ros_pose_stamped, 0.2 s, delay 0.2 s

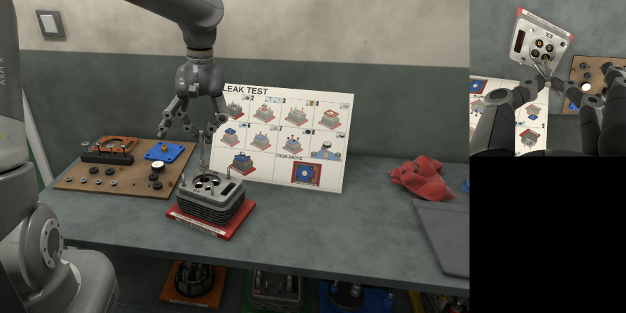R 486 -227 244, 1 4 -100, 12 99 4, 5, tips 0 -16 174, 30 95 177, 0 13 176, -30 99 175. Base. Camera -267 -322 622, 86 1 -52, 1 -100 0
pose: {position: {x: 0.4864, y: -0.2271, z: 0.2440}, orientation: {x: 0.059, y: 0.998, z: 0.020, w: 0.006}}
gripper: {position: 0.0053}
thumb: {thumb_x: 0.0000, thumb_y: -0.0155, thumb_z: 0.1742}
index: {index_x: 0.0303, index_y: 0.0945, index_z: 0.1766}
middle: {middle_x: 0.0000, middle_y: 0.0131, middle_z: 0.1760}
ring: {ring_x: -0.0303, ring_y: 0.0987, ring_z: 0.1752}
base: {forward: 0.0000, left: 0.0000, turn_left: 0.000}

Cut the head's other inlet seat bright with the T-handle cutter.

pose: {position: {x: 0.4865, y: -0.2268, z: 0.2292}, orientation: {x: 0.056, y: 0.998, z: 0.011, w: 0.003}}
gripper: {position: 0.0000}
thumb: {thumb_x: 0.0000, thumb_y: 0.0187, thumb_z: 0.1543}
index: {index_x: 0.0303, index_y: 0.0942, index_z: 0.1768}
middle: {middle_x: 0.0000, middle_y: -0.0365, middle_z: 0.1408}
ring: {ring_x: -0.0303, ring_y: 0.0984, ring_z: 0.1753}
